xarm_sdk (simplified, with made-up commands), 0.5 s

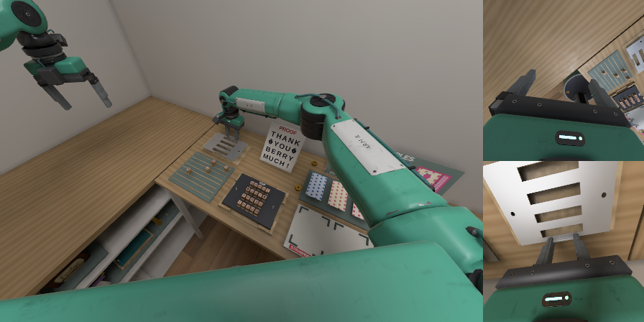R 760 -37 25, 1 0 -100, 60 80 0, 39. L 644 413 298, 0 0 -100, 0 -100 0, 110. Camera 134 -7 563, 64 -8 -76, -12 -99 0
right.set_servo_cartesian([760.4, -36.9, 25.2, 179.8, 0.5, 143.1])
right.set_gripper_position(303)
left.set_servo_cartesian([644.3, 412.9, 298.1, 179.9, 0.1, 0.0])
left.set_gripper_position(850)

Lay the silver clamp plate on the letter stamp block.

right.set_servo_cartesian([747.3, -40.2, 62.3, 179.9, 0.4, 143.1])
right.set_gripper_position(226)
left.set_servo_cartesian([644.3, 413.0, 298.0, 180.0, 0.1, 0.0])
